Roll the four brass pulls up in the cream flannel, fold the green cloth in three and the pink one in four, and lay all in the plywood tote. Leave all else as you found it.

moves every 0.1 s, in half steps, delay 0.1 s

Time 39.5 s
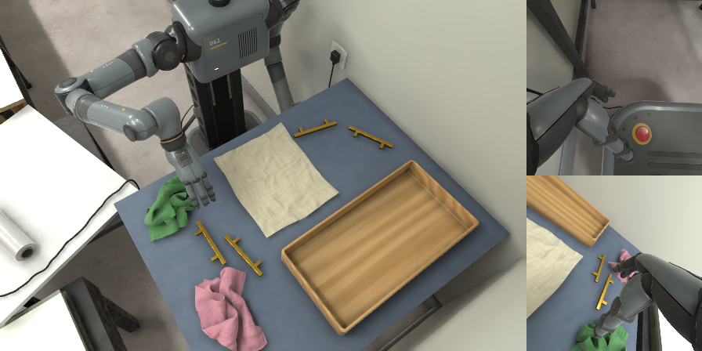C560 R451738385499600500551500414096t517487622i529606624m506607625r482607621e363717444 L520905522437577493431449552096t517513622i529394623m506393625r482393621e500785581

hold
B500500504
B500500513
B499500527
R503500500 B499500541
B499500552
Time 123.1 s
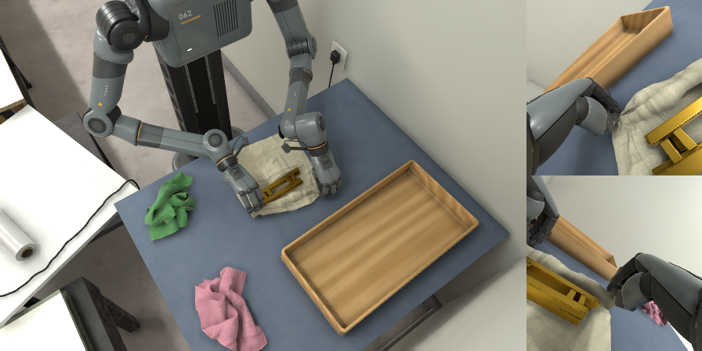C560 R489771383529585456546447429000t517550618i524556624m506554623r487552621e376735439 L541780402502600496449505586000t517452619i525441624m506443624r487446621e528739515

Lt505477487
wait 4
L500502503500500500500t505476486
L498504506
L495500506499500499500m500510496
L493494507497500497500
L493488507496500496500r500501500
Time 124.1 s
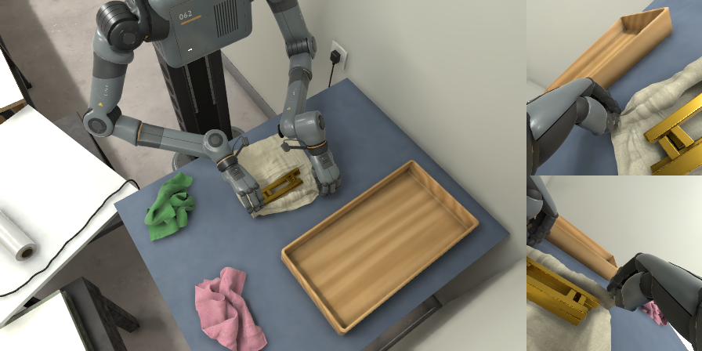C560 R489771383529585456546447429000t517550618i524556624m506554623r487552621e376735439 L541780403503600494449506586000t517452619i525441624m506443624r487446621e527740517

L495486506496500496500
L496488504496500496500
L493490505496500496500
L495492503
L497494503499500499500i498521491
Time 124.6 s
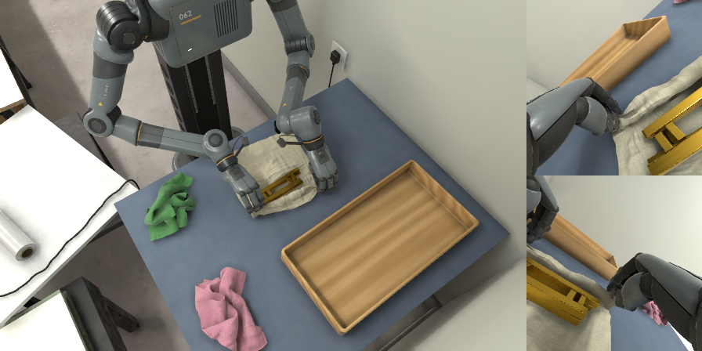C560 R489771383529585456546447429000t517550618i524556624m506554623r487552621e376735439 L539777404506599490450511586000t517452619i525442624m506443624r487447621e526740520

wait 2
Lt505475486
Li498521490m500510495
hold
Li498522490r500501500
hold
L499498501497500500500
L497494500494500498500
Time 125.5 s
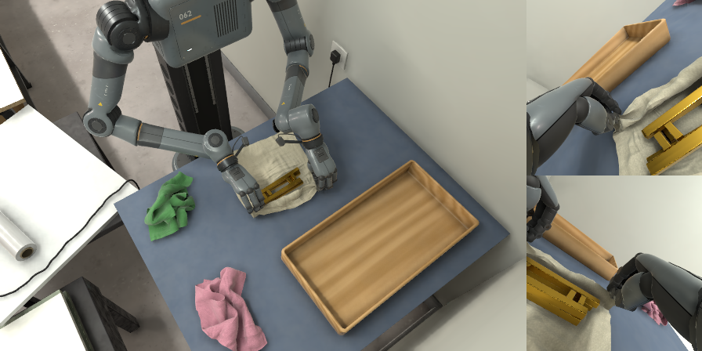C560 R489771383529585456546447429000t517550618i524556624m506554623r487552621e376735439 L539776405507599489450513585000t517452620i525442625m506443624r487448621e526740520

L495490503491500495500
R500500503499500499500 L492488506487500494500
L492490509485500492500
R500500503 L492490509485498492500
R500498503499498499500 L491492508485498492500
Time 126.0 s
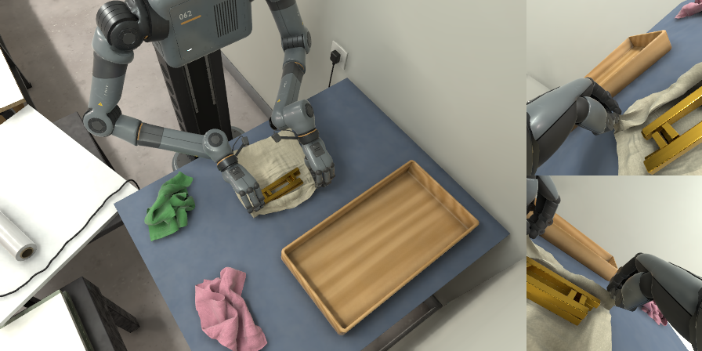C560 R489771384530584455546446430000t517550618i524556624m506554623r487552621e376735439 L537773406513597478450526583000t517452620i524442625m506443624r487448621e523742526

R500498503 L489494509485500492500
R499500504499500499500 L489494512485500492500
R500500506496500499500 L490494515485500492500
R500500506 L488496516484500491500
R498498506497500497500 L487498518484500491500
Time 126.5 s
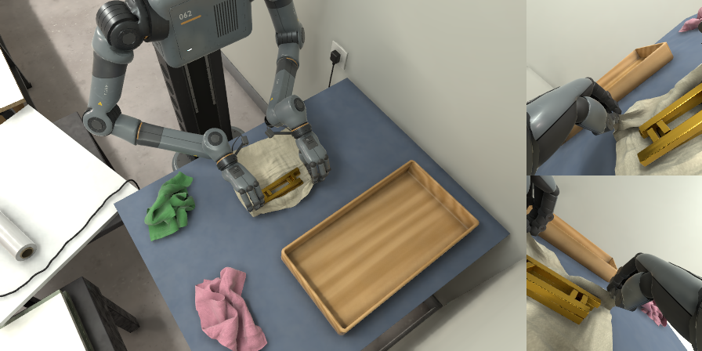C560 R489771385531583453546444431000t517550618i524556624m506554623r487552621e376735440 L535771409521591464453542578000t517452620i524442625m506443624r487448621e518742534

R496498507 L488500516485500492500
R496500507497500497500 L488502516487500491500
R499502507 L488502516487500491500e485498526
R499502507497500497500 L488502513487500494500e487498523
R499502507 L491504510488500495500e486498519
